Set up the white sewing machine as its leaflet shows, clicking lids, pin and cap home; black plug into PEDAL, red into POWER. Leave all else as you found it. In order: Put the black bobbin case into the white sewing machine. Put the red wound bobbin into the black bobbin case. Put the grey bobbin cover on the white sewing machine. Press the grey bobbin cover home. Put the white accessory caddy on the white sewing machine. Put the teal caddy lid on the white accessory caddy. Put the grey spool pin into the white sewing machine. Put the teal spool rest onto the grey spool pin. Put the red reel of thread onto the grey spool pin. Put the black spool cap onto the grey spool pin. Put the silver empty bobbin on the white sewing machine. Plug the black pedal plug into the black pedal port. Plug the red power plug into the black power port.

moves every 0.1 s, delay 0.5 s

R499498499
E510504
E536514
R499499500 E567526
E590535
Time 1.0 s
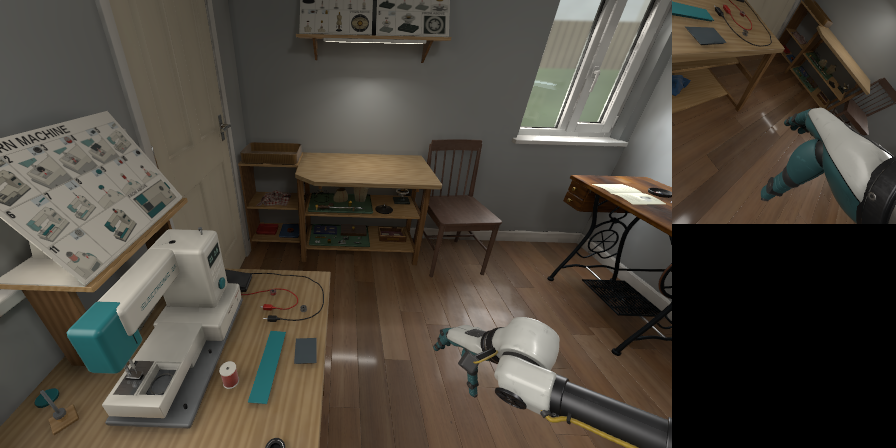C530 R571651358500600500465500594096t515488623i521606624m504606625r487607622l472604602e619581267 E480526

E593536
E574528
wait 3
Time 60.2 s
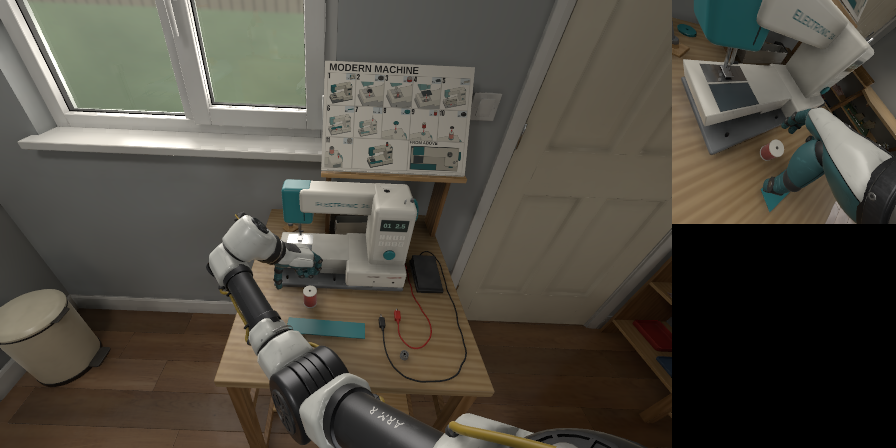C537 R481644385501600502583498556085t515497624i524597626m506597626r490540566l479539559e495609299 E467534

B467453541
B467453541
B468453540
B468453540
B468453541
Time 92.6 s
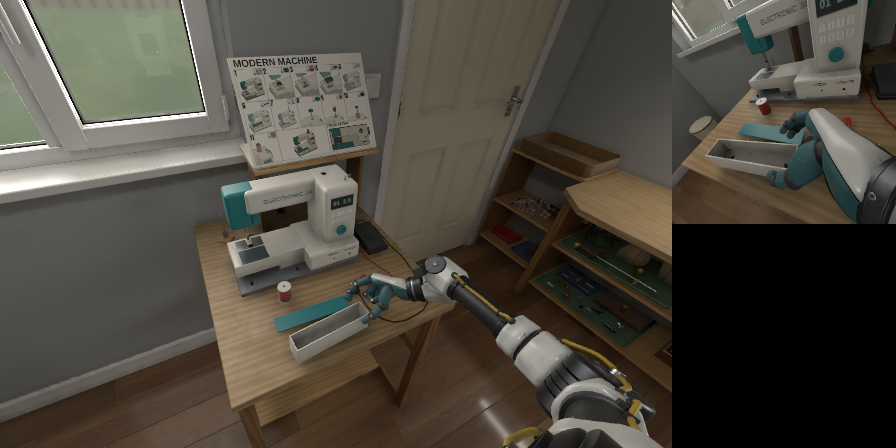C537 R520653370431560460451501587058t515510625i523583626m506583625r490540566l479539559e591602295 E467534

R487498488509500484500t501510497i500493498m500494498r500500499l500500499
R487497489509500484500t500502500i500499500m500499500r501500500l500499500
R487497489510500484500t500501500i500501500r501500500
R487498488510500484500r500500501l500500501
R487498488509500483500
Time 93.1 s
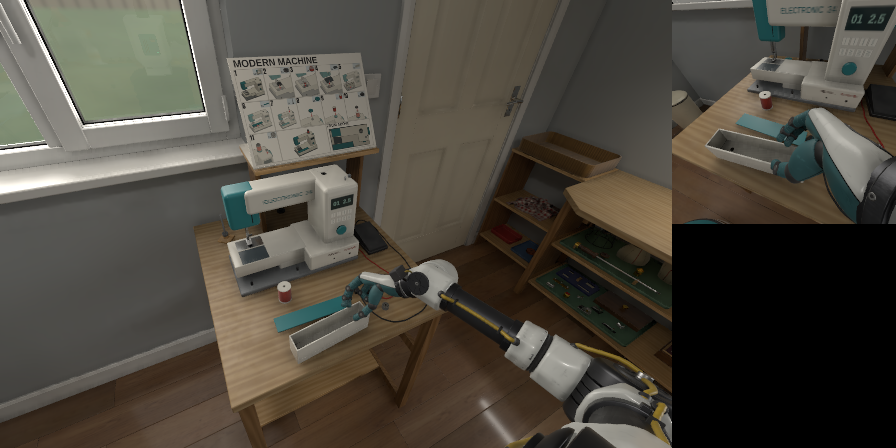C537 R516650365449581470450501587028t515525625i523568626m506568625r490540566l479539559e596600291 E467534

R487498489509499484500
R488499489508499485500
R491499491507500487500
R492499493505500490500
R495499495503500493500
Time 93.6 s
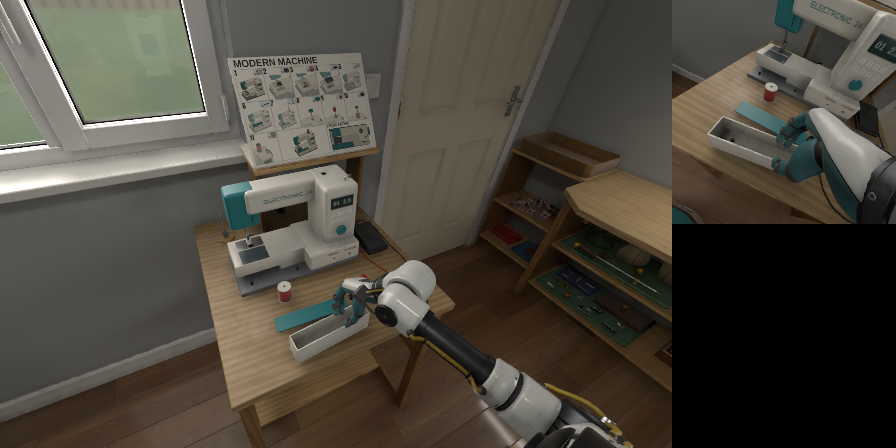C537 R511651360474595485451500587023t515528624i523566625m506566625r491540566l479539560e585616283 E467534

hold
hold
hold
hold
hold
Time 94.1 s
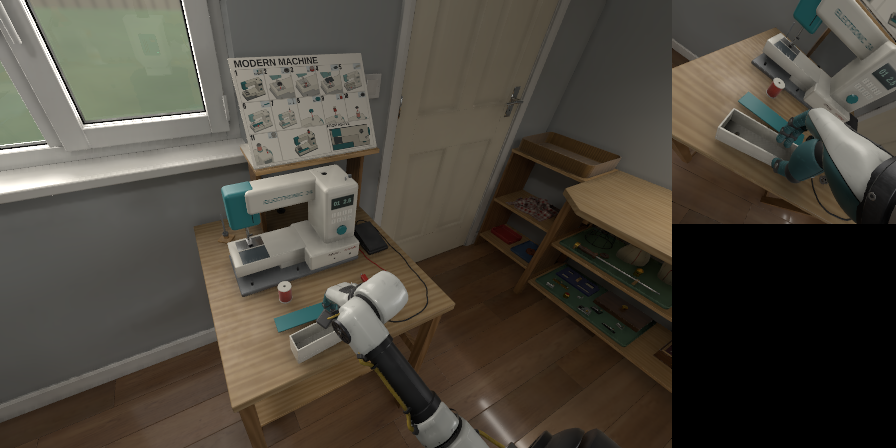C537 R507650356498600498451500587024t515527624i523566625m506566625r490540566l479539560e560632273 E467534

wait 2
R499505498501499500500
R500512498501498500500
R500514498500498501500
R500512499500498501500
R500510499
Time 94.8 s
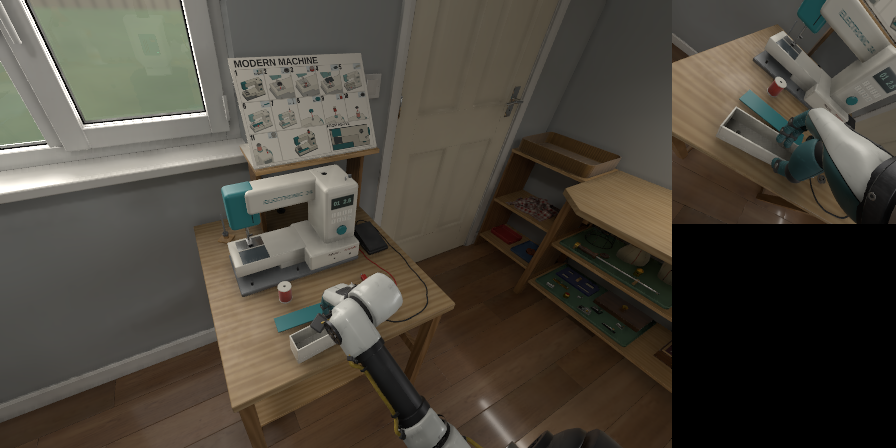C537 R506651356501600499450501587024t515527624i523566625m506566625r490540566l479539560e556633272 E467534

R500508499501499500500
R500506499
R499504499500499500500
hold
hold
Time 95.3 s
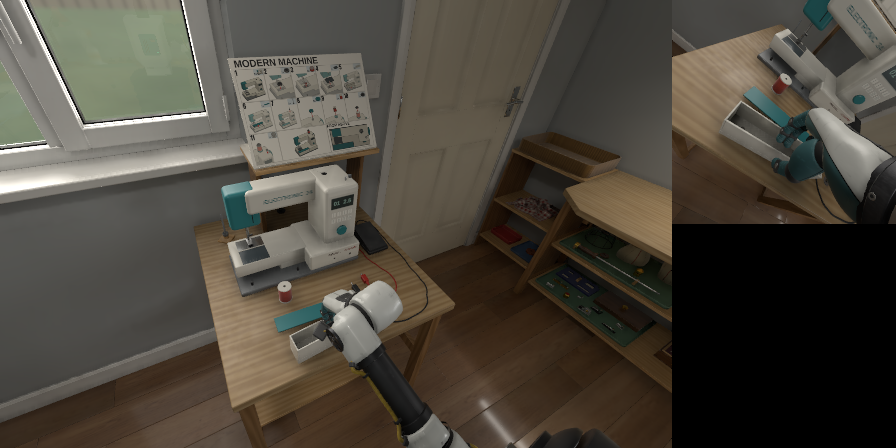C537 R507656355500600500448500585024t515527624i523566625m506566625r490540566l479539560e558633270 E467534

hold
Rt500506500i500495500m500496500
hold
Ri500495500m500495500
Rt500505500i500494500m500495500
